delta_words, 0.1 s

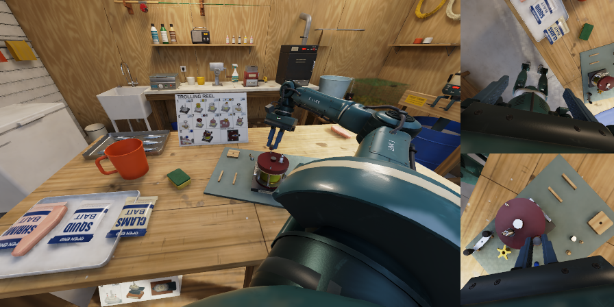R 171 327 529, -23 94 -25, -74 0 68, 19. L -251 -19 116, 0 100 0, 68 0 74, 110. Base. Head -47 35. Camera 493, 0 57 82, 100 0 0

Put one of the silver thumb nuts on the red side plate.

R down 1 close 19 L right 0 B500500500
